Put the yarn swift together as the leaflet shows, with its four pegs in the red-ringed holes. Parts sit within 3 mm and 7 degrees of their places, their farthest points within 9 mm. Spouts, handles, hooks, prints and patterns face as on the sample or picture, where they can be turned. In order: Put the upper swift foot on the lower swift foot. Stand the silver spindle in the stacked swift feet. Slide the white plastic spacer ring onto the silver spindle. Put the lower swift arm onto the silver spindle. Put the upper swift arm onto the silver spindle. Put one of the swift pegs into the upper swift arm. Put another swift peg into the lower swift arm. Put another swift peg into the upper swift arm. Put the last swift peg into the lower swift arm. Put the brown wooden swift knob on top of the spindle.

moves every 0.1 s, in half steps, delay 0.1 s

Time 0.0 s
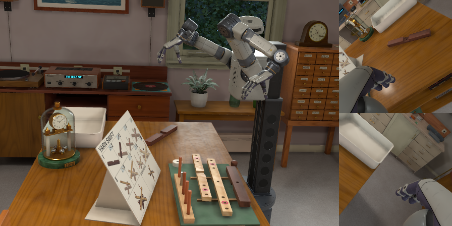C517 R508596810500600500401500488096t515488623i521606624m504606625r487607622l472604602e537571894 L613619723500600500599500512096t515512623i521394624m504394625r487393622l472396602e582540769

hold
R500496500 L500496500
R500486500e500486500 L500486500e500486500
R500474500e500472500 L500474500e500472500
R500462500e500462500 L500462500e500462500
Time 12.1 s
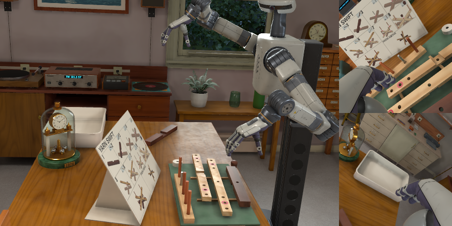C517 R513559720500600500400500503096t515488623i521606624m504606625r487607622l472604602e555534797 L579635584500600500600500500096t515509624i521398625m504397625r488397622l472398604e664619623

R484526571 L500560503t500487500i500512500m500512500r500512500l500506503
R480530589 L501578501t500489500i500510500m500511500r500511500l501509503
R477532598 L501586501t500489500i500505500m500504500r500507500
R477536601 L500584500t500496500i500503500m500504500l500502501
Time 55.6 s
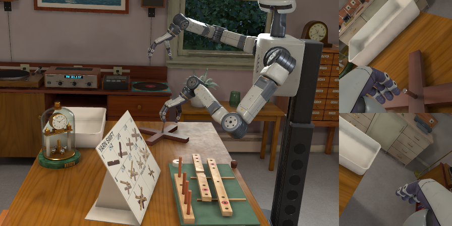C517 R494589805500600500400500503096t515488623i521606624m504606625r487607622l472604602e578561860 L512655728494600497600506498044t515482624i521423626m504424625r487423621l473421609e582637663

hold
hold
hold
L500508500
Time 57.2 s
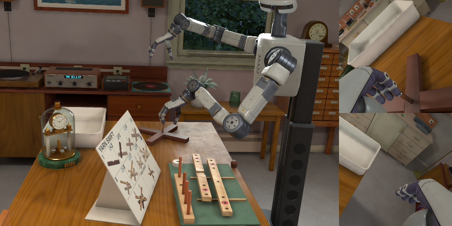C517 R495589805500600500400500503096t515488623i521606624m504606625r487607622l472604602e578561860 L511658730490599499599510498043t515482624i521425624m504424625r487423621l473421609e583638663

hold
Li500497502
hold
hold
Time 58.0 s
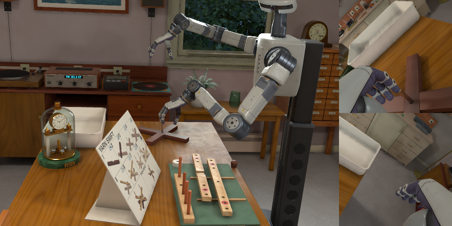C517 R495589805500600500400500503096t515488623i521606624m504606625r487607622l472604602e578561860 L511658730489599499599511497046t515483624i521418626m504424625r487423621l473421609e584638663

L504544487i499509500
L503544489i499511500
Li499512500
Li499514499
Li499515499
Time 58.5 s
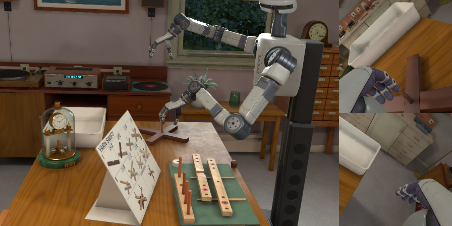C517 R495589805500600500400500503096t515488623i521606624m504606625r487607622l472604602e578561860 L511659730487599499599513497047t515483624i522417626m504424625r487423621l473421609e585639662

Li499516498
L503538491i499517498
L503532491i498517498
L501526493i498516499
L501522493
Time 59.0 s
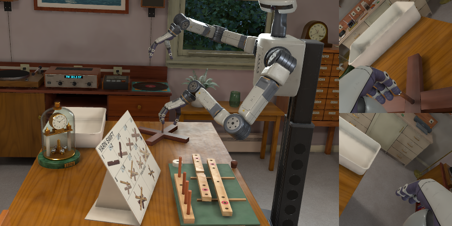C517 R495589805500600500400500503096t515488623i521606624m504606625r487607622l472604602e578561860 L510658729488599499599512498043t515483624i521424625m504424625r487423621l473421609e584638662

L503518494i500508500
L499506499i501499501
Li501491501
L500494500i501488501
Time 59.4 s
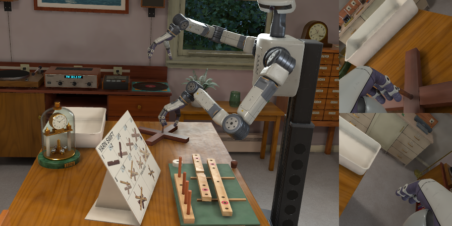C517 R494590805500600500400500503096t515488623i521606624m504606625r487607622l472604602e578561860 L510660728493600497600507498038t515483624i520435624m504424625r487423621l473421609e583638663

Li501489501
Li501491500
Li500494500
hold
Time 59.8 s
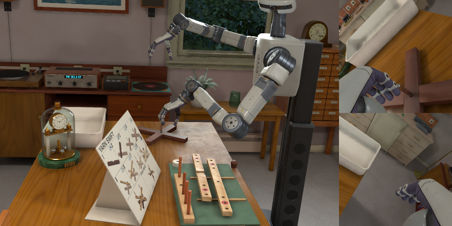C517 R494589805500600500400500503096t515488623i521606624m504606625r487607622l472604602e578561860 L511660729494600497600506498044t515482624i521423625m504424625r487423621l473421609e583638663

hold
hold
L501496499i500499500
L503492497t500507500i500493500m500493500r500493500l500493500
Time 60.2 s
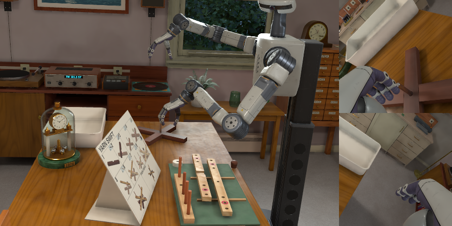C517 R494589805500600500400500503096t515488623i521606624m504606625r487607622l472604602e578561860 L511660728494600497600506498045t515482624i521421625m504424625r487423621l473421609e583638663

L503482497t500509500i500493500m500491500r500491500l500492500
L503476494i500495500
L504470470i500499500l500497500
L506472439e506486448
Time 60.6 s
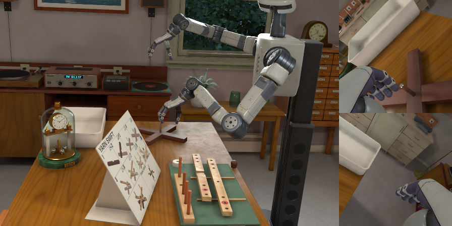C517 R494589805500600500400500503096t515488623i521606624m504606625r487607622l472604602e578561860 L511656728494600497600506498060t515490624i521414625m504416625r487415622l472413609e582637663

L509486414500500497500
L513500398501500496500
L513508395l500499500
L513512395501500499500
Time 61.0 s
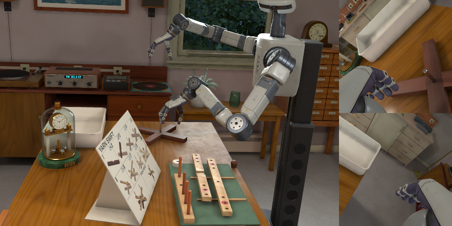C517 R494589805500600500400500503096t515488623i521606624m504606625r487607622l472604602e578561860 L513653711495600497600505498061t515491624i521414625m504415625r487414621l472412610e587635649

L511514397501500499500
L513516395l500499499e556464417
L511516394500500497500
L511514397501500496500
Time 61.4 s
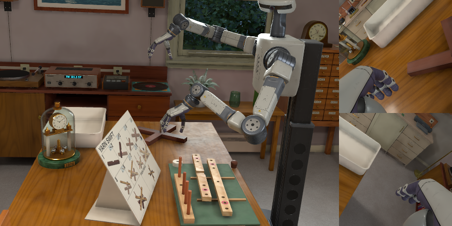C517 R494589805500600500400500503096t515488623i521606624m504606625r487607622l472604602e578561860 L516655689496600498600504498062t515491624i521414625m504415625r487414621l472412610e599629631

L511514397
L511516397501500499500l499498499
L511518397501500499500
L513520398
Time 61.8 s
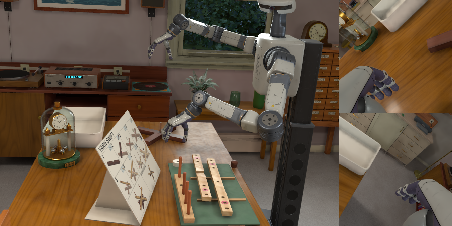C517 R494589805500600500400500503096t515488623i521606624m504606625r487607622l472604602e578561860 L518659666498600499600502497062t515491624i521414625m504415625r487414621l473414610e610619617

L510522407500500497500
L509524419
L506526448
L504522476
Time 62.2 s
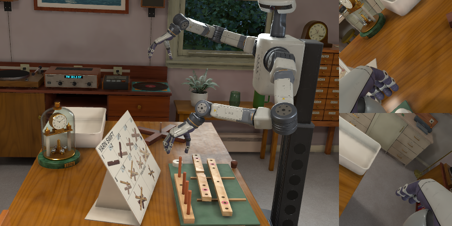C517 R494589805500600500400500503096t515488623i521606624m504606625r487607622l472604602e578561860 L521663646500600500600500497062t515491624i521414625m504415625r487414621l473415610e619608608

L501514493
hold
hold
hold
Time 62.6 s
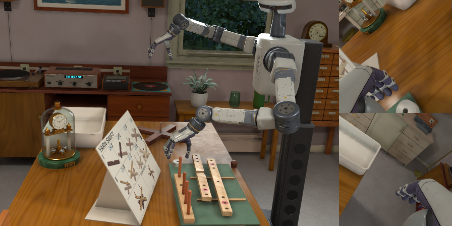C517 R494589805500600500400500503096t515488623i521606624m504606625r487607622l472604602e578561860 L521666643500600499600500497062t515491624i521414625m504415625r487414621l473415610e620607608

L500508500501500499500t500494500i500505500m500505500r500505500l500499499
L500516500l500499499
L499526501i500505500m500505500r500505500l499499499
L499532501t500497500i500501500m500501500r500506500l499504498
L500526500t500493500i500504500m500502500r500506500l499505498
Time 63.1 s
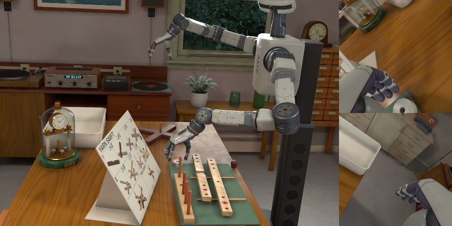C517 R494589805500600500400500503096t515488623i521606624m504606625r487607622l472604602e578561860 L521669643500600500600500497052t515486624i521419625m504420625r487419621l474418611e620609609

L501518499t500496500i500505500m500505500l499496498
Lt500496500i500505500r500505500l500500499
L500504500t500497500i500505500m500505500r500505500l500504500
Lt500497500i500505500m500505500r500505500l500504500
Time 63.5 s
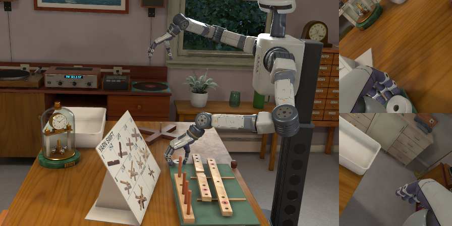C517 R494589805500600500400500503096t515488623i521606624m504606625r487607622l472604602e578561860 L521674643500600500600500497042t515481624i521424625m504424625r487425622l472418609e620611610

Lt500497500i500505500m500505500r500505500l500505500
Lt500497500i500505500m500505500r500505500l500504500
Lt500501500i500501500m500506500r500505500
Lt500497499i500501499m500501499r500502500l500507500
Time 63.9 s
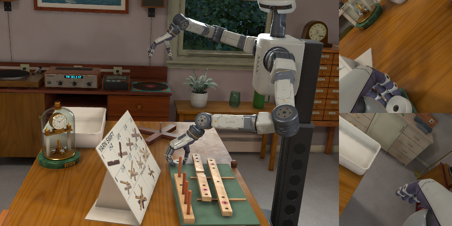C517 R494589805500600500400500503096t515488623i521606624m504606625r487607622l472604602e578561860 L521674643500600500600500497036t515480624i521429626m504429626r487432622l473425609e620611610

Lt500491498i500503499
L500498500t500491499
L499488501t500495500i500502500
L497474506t500495500i500504500m500503500
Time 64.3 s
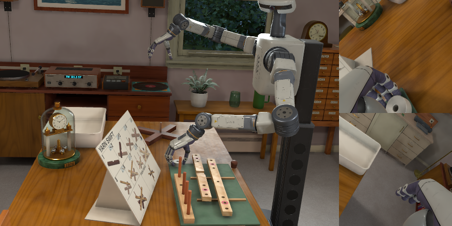C517 R494589805500600500400500503096t515488623i521606624m504606625r487607622l472604602e578561860 L521674643500600500600500497034t515478624i521429625m504428625r487434622l472432609e620611610

L489460528t500494499
L479452555m500503499
L471456581t501491499i499506499m500505499r500502500l500502500
L466468595i499507499
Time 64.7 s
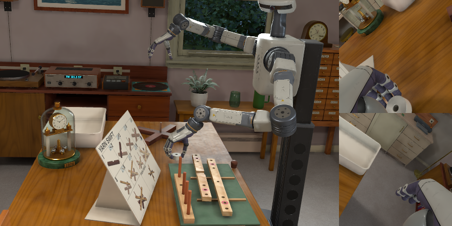C517 R494589805500600500400500503096t515488623i521606624m504606625r487607622l472604602e578561860 L519666649500600500600500497034t515478624i521429626m504429626r487434622l472432609e617612611

L463474604t501490498
L465478602
L463478604t501489498
L463480604m501504499
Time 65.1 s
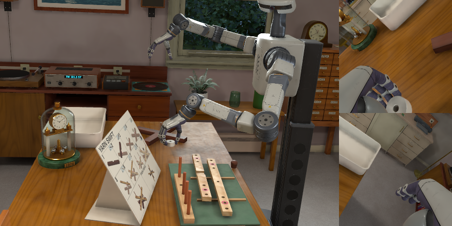C517 R494589805500600500400500503096t515488623i521606624m504606625r487607622l472604602e578561860 L511660670500600500600500497033t515478624i521430626m503430626r487436622l472434609e604623622

L465480602i500507498
L463480604t500489498
L463482601
L465482602t500488498e437502579
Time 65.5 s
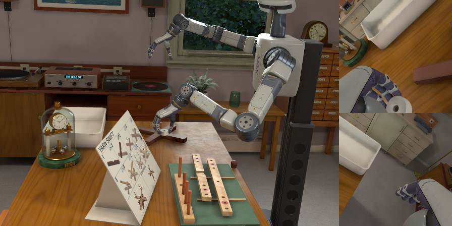C517 R494589805500600500400500503096t515488623i521606624m504606625r487607622l472604602e578561860 L503656692501600500600499497033t515478624i521430625m504430626r487436622l472434609e588629639

L466482604e439496580
L469484604
L476492596
L483498589
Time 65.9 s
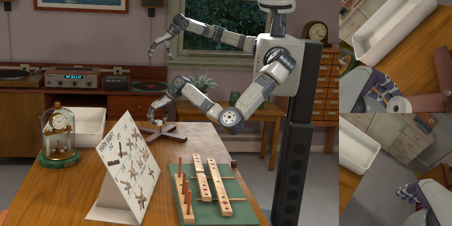C517 R494590805500600500400500503096t515488623i521606624m504606625r487607622l472604602e578561860 L496652714501600500600499498033t515478625i521430625m504430626r487436622l472434609e576629656

L498510559
L509516528
L509514508
L504504501
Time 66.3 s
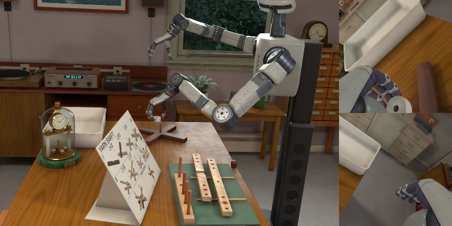C517 R494590805500600500400500503096t515488623i521606624m504606625r487607622l472604602e578561860 L495654728501600500600499497033t515478625i521430625m504430626r487436622l472434609e572630667

hold
hold
L507500507
L516500515t502488498
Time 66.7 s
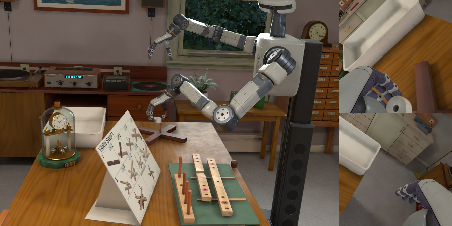C517 R494589805500600500400500503096t515488623i521606624m504606625r487607622l472604602e578561860 L495654728500600500600500497033t515478625i521430625m504430626r487436622l472434609e572630667

L519502518
L519502515
L514506511
L507508507
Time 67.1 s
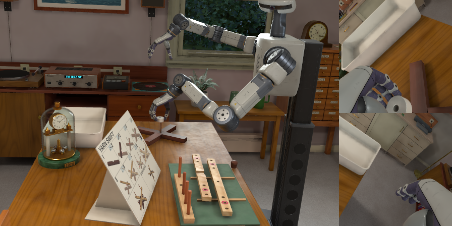C517 R494589805500600500400500503096t515488623i521606624m504606625r487607622l472604602e578561860 L499654732500600500600500497033t516478625i521430625m504430626r487436622l472434609e573632669

L501510501
L500510500
L500512500
L500510500
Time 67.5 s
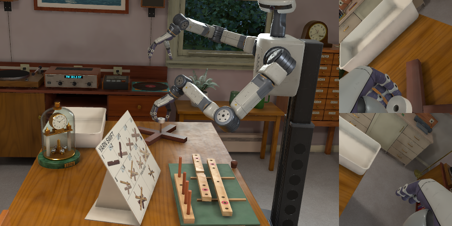C517 R494589805500600500400500503096t515488623i521606624m504606625r487607622l472604602e578561860 L500656732500600500600500497033t516478625i521430625m504430626r487436622l472434609e574632669

L500506500
hold
hold
Lt500488498
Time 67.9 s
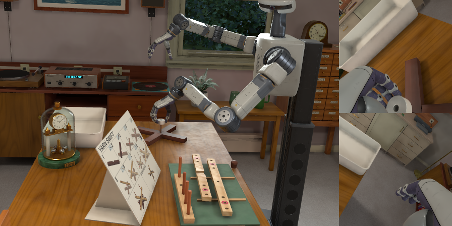C517 R494589805500600500400500503096t515488623i521606624m504606625r487607622l472604602e578561860 L500658732500600500600500497033t516478625i521430625m504430626r487436622l472434609e575633669

L500502500
L500506500
L500514500
L500526500
L500536500
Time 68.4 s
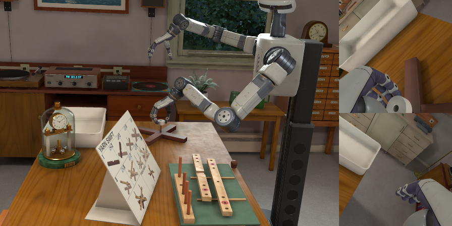C517 R494589805500600500400500503096t515488623i521606624m504606625r487607622l472604602e578561860 L500659732500600500600500497033t516478625i521430625m504430626r487436622l472434609e575633669

L501540499
L500540500e507506496
L499532499
L499520499t500491498i500505499m500504499
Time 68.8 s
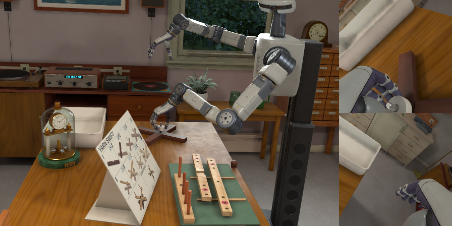C517 R494589805500600500400500503096t515488623i521606624m504606625r487607622l472604602e578561860 L500667732500600500600500497033t516478625i521430625m504430626r487436622l472434609e577635669

Lt500497500i500502500m500501500
Lt500501500i500499500m500499500r500499500l500499500
Lt500503500i500497500m500497500r500496500l500496500
Lt500505500i500495500m500495500r500494500l500494500
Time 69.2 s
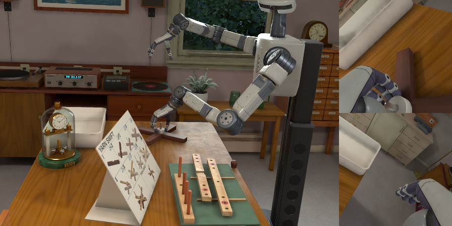C517 R494589805500600500400500503096t515488623i521606624m504606625r487607622l472604602e578561860 L500670732500600500600500497036t515480625i521429626m504429626r487435622l472433609e578635669

Lt500505500i500494500m500494500r500489500l500488500
Lt500503500i500497500m500496500r500491500
Lt500500499
Lm500500499
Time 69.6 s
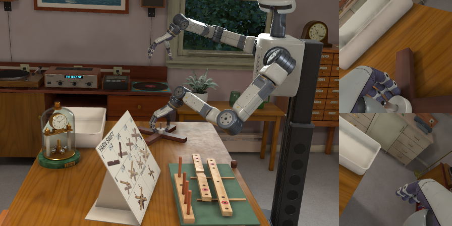C517 R494589805500600500400500503096t515488623i521606624m504606625r487607622l472604602e578561860 L500670732500600500600500497046t515484625i521423626m504423626r487424622l472422609e578635669

Lt500499500m500501499
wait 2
L500488500
L501470499t500499500i500501500r500501500l500502500
L501440499t500494499i500503499m500501500
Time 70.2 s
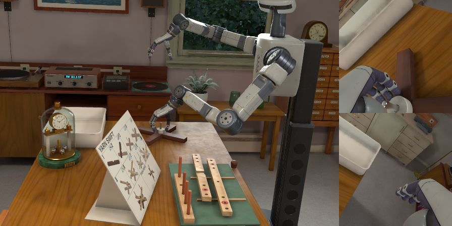C517 R494589805500600500400500503096t515488623i521606624m504606625r487607622l472604602e578561860 L500668732500600500600500497044t515483625i521424626m504424625r487423622l472421609e578635668

L506422491t500499500i500501500m500499500l500501500
L521420467m500501500
L537432439
L551454419
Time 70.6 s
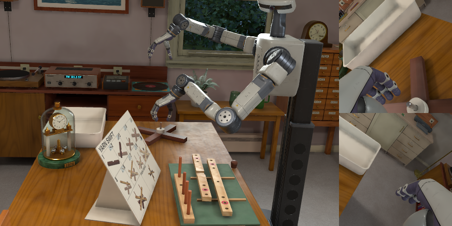C517 R494590805500600500400500503096t515488623i521606624m504606625r487607622l472604602e578561860 L503653727500600500600500497042t515481624i521425625m504424625r487424622l472422609e575633666

L558476409e543498416
L561492406499498499500e555496409
L558498406
L557502405
